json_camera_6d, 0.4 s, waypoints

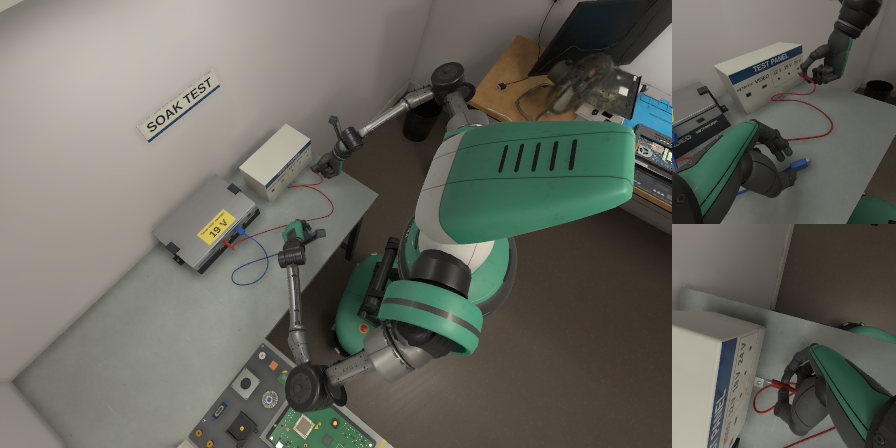R -87 -191 1175, -84 48 26, 30 1 96, 0, tips 17 35 106, 19 55 108, 7 45 62, -10 43 56, -22 42 51. L -92 34 1095, 36 16 92, 49 80 -34, 19, tips 15 -30 124, 24 -64 125, 6 -64 126, -10 -40 66, -21 -39 59. Base. Camera 1059, 4 -41 -91
{"right": {"position": [-0.087, -0.191, 1.175], "rotation": [-0.457, -0.877, 0.148, 0.295, 0.007, 0.955], "gripper": 0.000, "thumb": [0.017, 0.035, 0.106], "index": [0.019, 0.055, 0.108], "middle": [0.007, 0.045, 0.062], "ring": [-0.010, 0.043, 0.056], "little": [-0.022, 0.042, 0.051]}, "left": {"position": [-0.092, 0.034, 1.095], "rotation": [0.792, -0.574, -0.208, 0.494, 0.802, -0.335], "gripper": 0.019, "thumb": [0.015, -0.030, 0.124], "index": [0.024, -0.064, 0.125], "middle": [0.006, -0.064, 0.126], "ring": [-0.010, -0.040, 0.066], "little": [-0.021, -0.039, 0.059]}, "base": [0.000, 0.000, 0.000]}

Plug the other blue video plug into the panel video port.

{"right": {"position": [-0.087, -0.191, 1.175], "rotation": [-0.457, -0.877, 0.148, 0.295, 0.007, 0.955], "gripper": 0.000, "thumb": [0.018, 0.040, 0.104], "index": [0.020, 0.050, 0.105], "middle": [0.007, 0.045, 0.062], "ring": [-0.010, 0.043, 0.056], "little": [-0.021, 0.042, 0.051]}, "left": {"position": [-0.082, 0.036, 1.120], "rotation": [0.789, -0.579, -0.205, 0.500, 0.799, -0.333], "gripper": 0.019, "thumb": [0.016, -0.029, 0.124], "index": [0.024, -0.064, 0.125], "middle": [0.006, -0.064, 0.126], "ring": [-0.010, -0.041, 0.065], "little": [-0.022, -0.039, 0.060]}, "base": [0.000, 0.000, 0.000]}
